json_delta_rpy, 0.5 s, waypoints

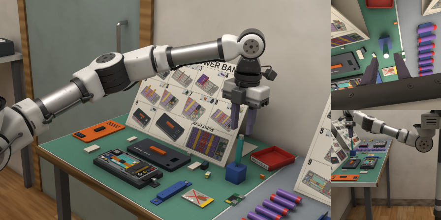R 853 -178 1011, -1 0 -100, 26 -97 0, 35. Base. Camera 132 -912 1466, 51 77 -38, 84 -53 3

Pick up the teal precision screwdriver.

{"arm": {"position": {"x": 1.6, "y": 0.6, "z": -27.7}, "rotation": {"roll": 1.2, "pitch": 0.8, "yaw": 0.1}}, "base": {"forward": 0.1, "left": 0.0, "turn_left": 0.0}}
